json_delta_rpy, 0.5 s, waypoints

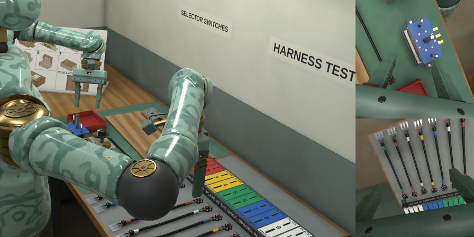R 380 -322 233, 0 0 -100, 0 100 0, 110. L 383 340 149, -23 -33 -92, -84 55 1, 60. Base. Camera -77 -1044 764, 47 78 -41, 87 -49 6

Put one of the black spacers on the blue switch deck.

{"right": {"position": {"x": -0.1, "y": -0.2, "z": 0.0}, "rotation": {"roll": -0.1, "pitch": 0.1, "yaw": 0.3}}, "left": {"position": {"x": 48.3, "y": -6.7, "z": -14.6}, "rotation": {"roll": -1.2, "pitch": 0.9, "yaw": -41.1}}, "base": {"forward": -0.2, "left": 0.1, "turn_left": 0.0}}
